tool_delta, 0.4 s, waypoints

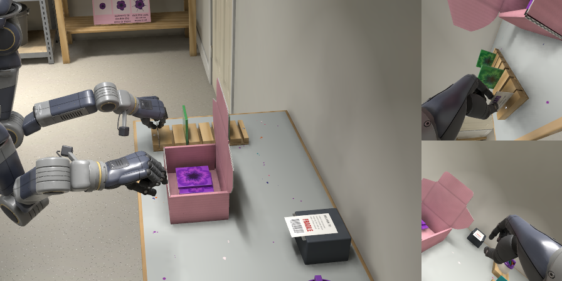R -118 788 1091, 57 79 24, 73 -62 30, 9, tips 15 29 124, 15 63 125, 6 44 75, -10 40 66, -22 39 60. L -171 977 1674, 7 84 54, -98 17 -14, 0, tips 15 -37 124, 16 -55 126, 6 -44 74, -10 -40 66, -22 -39 59. Base. Camera 1041, 0 53 85, 100 0 0

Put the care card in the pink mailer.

R500500500500500500501t500499500i500501500m500500500r500500500l500500500 L492497487t500494498i501508498m500500500r500500499l500500500 B500500500
